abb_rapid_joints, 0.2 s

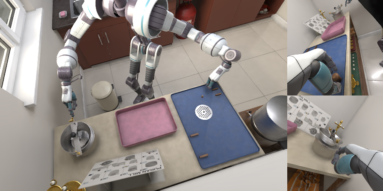R joints 41 45 -40 117 33 -51 21, 656 -119 102, 22 14 -97, 83 50 26, 0, tips 45 96 117, 40 136 149, 8 50 80. L joints -32 1 82 110 86 -89 -77, -71 633 44, 0 0 -100, -98 18 0, 41, tips 21 -27 153, 29 -89 154, 6 -89 154. Torso joints 515. Base. Camera 752 675 1113, -37 -35 -86, -56 83 -9
T_ROB_R: MoveAbsJ [40.7,44.5,-40.0,116.8,33.0,-51.1,20.8], vmax, fine, tool0;
T_ROB_R: g_MoveTo 0.0;
T_ROB_R: Set_thumb [44.8,96.1,117.4];
T_ROB_R: Set_index [40.3,136.1,149.3];
T_ROB_R: Set_middle [7.8,50.1,80.4];
T_ROB_L: MoveAbsJ [-31.7,0.8,81.7,110.2,86.2,-89.3,-77.0], vmax, fine, tool0;
T_ROB_L: g_MoveTo 41.4;
T_ROB_L: Set_thumb [21.4,-26.8,152.9];
T_ROB_L: Set_index [29.5,-88.6,154.5];
T_ROB_L: Set_middle [6.1,-88.6,153.9];
Set_torso [514.6];
Set_base [0.0,0.0,0.0];

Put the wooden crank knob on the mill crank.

T_ROB_R: Set_thumb [44.8,95.9,117.5];
T_ROB_R: Set_middle [7.8,50.1,80.3];
T_ROB_L: MoveAbsJ [-31.6,0.7,81.5,110.2,85.9,-89.1,-77.2], vmax, fine, tool0;
T_ROB_L: g_MoveTo 41.6;
T_ROB_L: Set_thumb [21.3,-26.8,152.9];
T_ROB_L: Set_index [29.4,-88.7,154.5];
T_ROB_L: Set_middle [6.1,-88.5,153.9];
